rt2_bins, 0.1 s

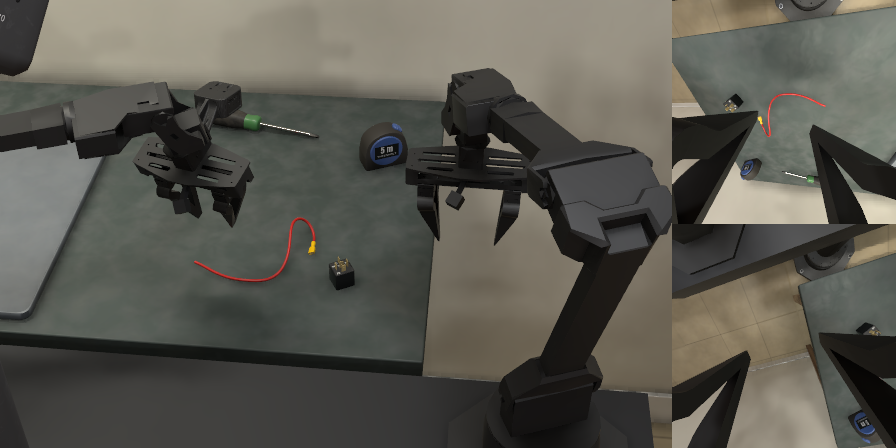R 290 -377 177, -3 -1 -100, 4 100 -1, 66. L 313 -56 164, 25 -17 -96, 35 94 -7, 50. Camera -730 -370 1054, 75 11 -65, 13 -99 -3

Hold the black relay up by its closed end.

0 128 128 128 128 128 128 0 132 119 121 121 116 115 61
